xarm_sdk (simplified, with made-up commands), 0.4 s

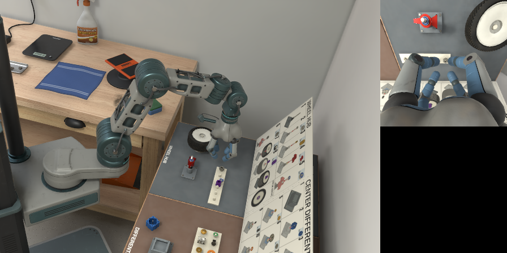R 587 -182 104, 0 0 -100, 100 4 0, 33, tips 0 -26 158, 27 0 158, 0 27 158, -27 0 158. Base. Camera -200 -1043 1143, 46 63 -63, 86 -50 12
arm.set_servo_cartesian([587.0, -182.2, 103.9, -179.7, 0.0, 92.0])
arm.set_gripper_position(176)
arm.move_thumb(0.0, -25.6, 157.7)
arm.move_index(27.1, 0.0, 157.7)
arm.move_middle(0.0, 26.7, 157.8)
arm.move_ring(-26.6, 0.0, 157.9)
base.move(0.0, 0.0, 0.0)

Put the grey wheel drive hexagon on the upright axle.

arm.set_servo_cartesian([600.1, -186.9, 82.9, -180.1, 0.2, 91.6])
arm.set_gripper_position(143)
arm.move_thumb(0.0, -23.5, 157.7)
arm.move_index(24.0, 0.0, 157.6)
arm.move_middle(0.0, 23.6, 157.6)
arm.move_ring(-23.5, 0.0, 157.8)
